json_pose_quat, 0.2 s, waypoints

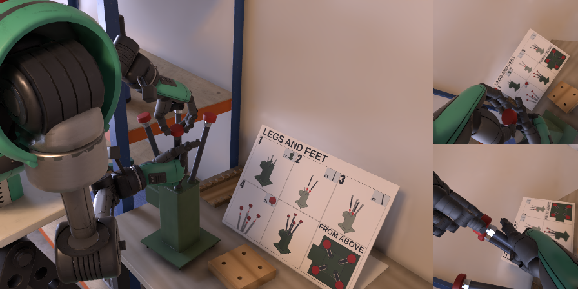R 464 16 319, 91 34 22, 37 -92 -9, 0, tips 64 98 78, 22 43 57, 5 45 53, -12 44 53, -28 41 60. L 406 -18 391, 13 16 -98, -93 37 -7, 23, tips 16 -28 124, 23 -67 125, 6 -65 124, -10 -40 64, -21 -39 57. Base. Camera -284 -741 897, 66 58 -48, 66 -75 1
{"right": {"position": [0.464, 0.016, 0.319], "rotation": [0.176, -0.618, -0.082, -0.762], "gripper": 0.000, "thumb": [0.064, 0.098, 0.078], "index": [0.022, 0.043, 0.057], "middle": [0.005, 0.045, 0.053], "ring": [-0.012, 0.044, 0.053], "little": [-0.028, 0.041, 0.060]}, "left": {"position": [0.406, -0.018, 0.391], "rotation": [0.100, -0.560, 0.822, 0.029], "gripper": 0.023, "thumb": [0.016, -0.028, 0.124], "index": [0.023, -0.067, 0.125], "middle": [0.006, -0.065, 0.124], "ring": [-0.010, -0.040, 0.064], "little": [-0.021, -0.039, 0.057]}, "base": [0.000, 0.000, 0.000]}

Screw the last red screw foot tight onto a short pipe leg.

{"right": {"position": [0.463, 0.017, 0.318], "rotation": [0.174, -0.626, -0.083, -0.756], "thumb": [0.065, 0.096, 0.080], "index": [0.023, 0.045, 0.056], "middle": [0.005, 0.046, 0.052], "ring": [-0.012, 0.045, 0.052], "little": [-0.029, 0.042, 0.060]}, "left": {"position": [0.406, -0.017, 0.391], "rotation": [0.088, -0.351, 0.931, 0.051], "gripper": 0.007, "thumb": [0.018, -0.061, 0.110], "index": [0.021, -0.050, 0.119], "middle": [0.006, -0.051, 0.118], "ring": [-0.010, -0.040, 0.061], "little": [-0.020, -0.040, 0.055]}}
